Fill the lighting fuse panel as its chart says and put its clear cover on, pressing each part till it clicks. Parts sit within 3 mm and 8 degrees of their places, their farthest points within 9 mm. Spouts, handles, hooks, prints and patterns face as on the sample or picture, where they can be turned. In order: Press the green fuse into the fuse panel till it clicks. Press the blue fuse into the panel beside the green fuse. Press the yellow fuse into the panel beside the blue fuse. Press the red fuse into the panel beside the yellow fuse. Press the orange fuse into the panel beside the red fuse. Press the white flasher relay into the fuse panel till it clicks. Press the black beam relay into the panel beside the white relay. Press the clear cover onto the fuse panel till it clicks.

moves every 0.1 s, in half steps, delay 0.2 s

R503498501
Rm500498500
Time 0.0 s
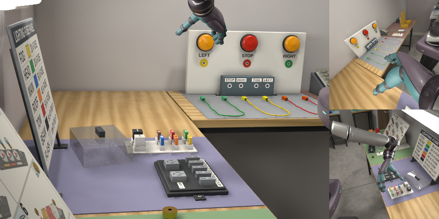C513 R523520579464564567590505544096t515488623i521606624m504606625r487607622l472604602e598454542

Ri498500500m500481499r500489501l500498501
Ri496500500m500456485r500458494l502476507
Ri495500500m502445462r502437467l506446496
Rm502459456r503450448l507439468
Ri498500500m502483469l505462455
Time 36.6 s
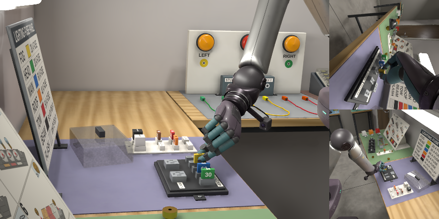C513 R523581486428567484519496402000t514537624i516555625m507544565r490542558l478541553e577466552

hold
R502502505496500500500t504514495i503485494m500500501
R501504508490500498500t505525489i505474487
R500506511488500497500t506533484i507467481m499500500r500501499l500501499
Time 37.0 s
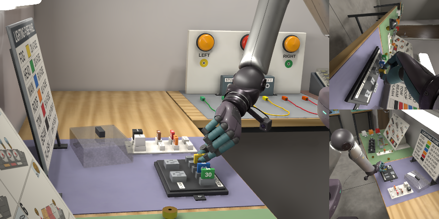C513 R523581486427567483519496402000t514537623i516555625m507544565r490542558l478541553e576466552

R500510511485500496500m500500498
R500514509i507466480m500501498r500501499l500501499
R501520508r500501499l500500499
R501526506t507530484
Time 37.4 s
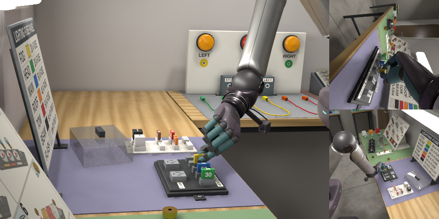C513 R522582487428566478519488402000t514539623i516555625m507545564r490542557l478542552e573468555

R501526506
R501524506
R500522509t507529485m500500499
hold
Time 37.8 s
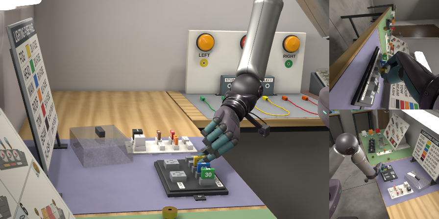C513 R522583487428565477519487403000t512541622i516556626m507545563r490543556l478541551e572470555

hold
hold
hold
R502502504
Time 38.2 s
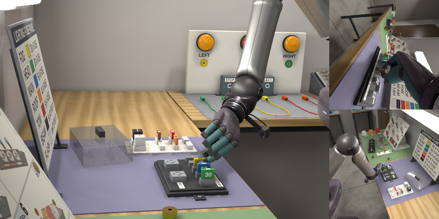C513 R522584487428566477519487403000t512541622i516556626m507545563r490543556l478541551e571471555

R503494501
R503494501
R503494501
hold
hold
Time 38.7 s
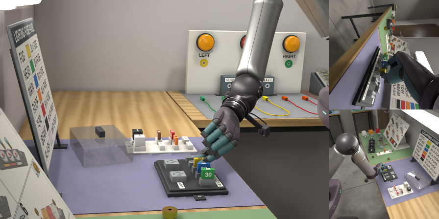C513 R522584487429567478519488403000t513540623i516556626m507545563r490543556l478541551e572470555

Rt503523489i505473486
R503498501t501508497i502490497
Rt500499500i500501500
Rt500497500i499503500
R501500502t500496500i499505500
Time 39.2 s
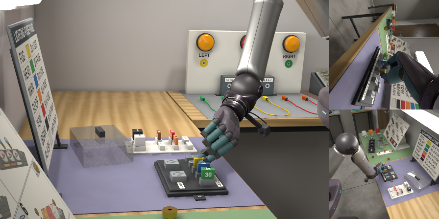C513 R522584487429567478519488403000t514538623i517557626m507545563r490543556l478541551e572470555

Rt501493500i499507499m500499505r500498503l500500501
Rt501493501i499505500m500499504r500499503l501498505
Rt501496501m500499507r500498507l501499504
R503498501m500500504
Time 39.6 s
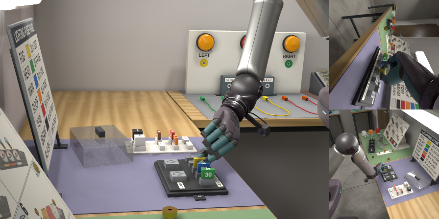C513 R522584487429567478519488403005t514533623i516562625m507544565r490542558l478541552e572470555

Rm499501504r500500504l501499503
R503496501m499500502r500500502
Rm500500502r500500502l501499503
R503494501m500500502l500500502
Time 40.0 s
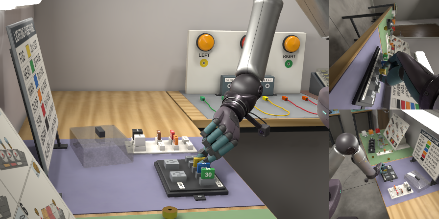C513 R522584487429567478519488403009t515530624i515563626m506544571r490541564l479539557e572470555

R503486501i500501499m500500502r500500501
R503476501
R503470501m500500501
R503468503m500499501
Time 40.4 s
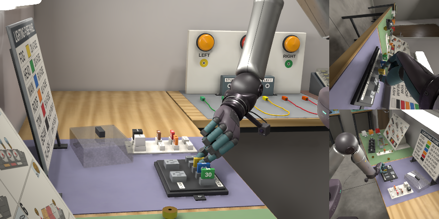C513 R522583487429567478519488403008t515530624i515563625m506544573r490541566l478539559e573469555

R502476504
R501486502i500500501
hold
hold
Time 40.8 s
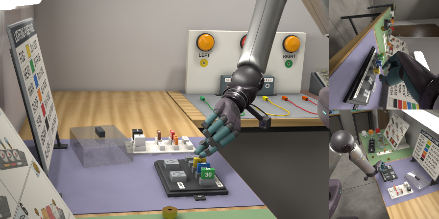C513 R523578487429567478519488403008t515530624i515564625m506543574r490541566l478539559e576466556

R503498501
hold
R502492504500504500500
R501484506500512500500
R498480516500522500500t500499500
R493482534502534499500
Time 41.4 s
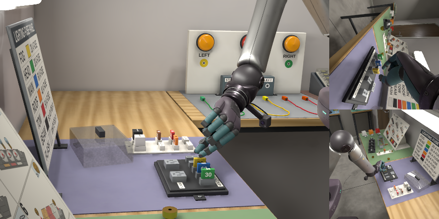C513 R522577487428567479517488402008t515530624i516564626m506543574r490541566l478539559e577465556

R488490551502544499500
R486494561502550499500
R484498566502552499500
R483498569504552500500
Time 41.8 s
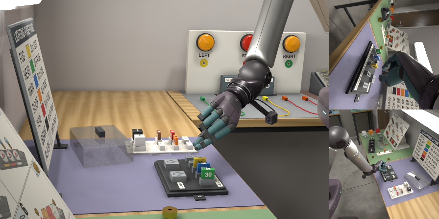C513 R521575494426567495496488401009t514529624i516564626m506543574r490541566l478539559e582461552

R481498570504552500500
R481496570504552500500
R480498568502554499500
R480498568502554499500
